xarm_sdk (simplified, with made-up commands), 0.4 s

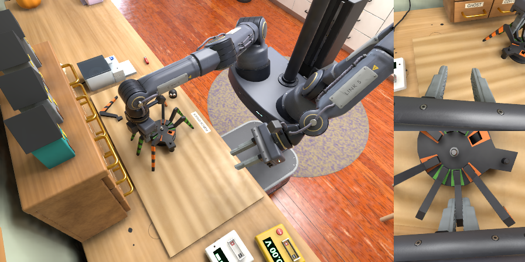R 664 -21 75, 1 0 -100, -22 98 0, 9. L 485 266 189, 77 -29 -57, -35 -94 0, 36. Base. Camera 769 497 821, -31 -49 -82, -85 53 0
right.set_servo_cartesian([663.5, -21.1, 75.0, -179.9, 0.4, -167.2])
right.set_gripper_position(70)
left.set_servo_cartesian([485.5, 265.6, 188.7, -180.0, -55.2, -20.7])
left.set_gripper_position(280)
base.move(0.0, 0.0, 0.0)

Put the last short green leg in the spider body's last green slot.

right.set_servo_cartesian([663.6, -21.5, 73.5, -180.0, 0.2, -167.2])
right.set_gripper_position(232)
left.set_servo_cartesian([485.6, 265.5, 188.9, -179.9, -55.2, -20.8])
left.set_gripper_position(213)
base.move(-0.2, -0.1, 0.0)
